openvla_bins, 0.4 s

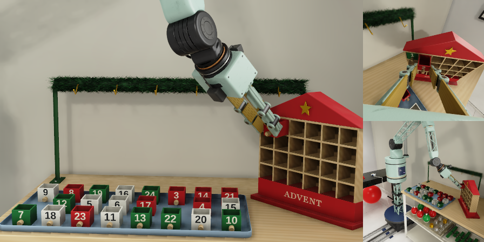R 215 9 1443, 57 60 56, 63 12 -77, 43. Base. Camera 448, 1 -99 -15

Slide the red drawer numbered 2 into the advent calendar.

142 123 138 118 127 138 48 128 128 128
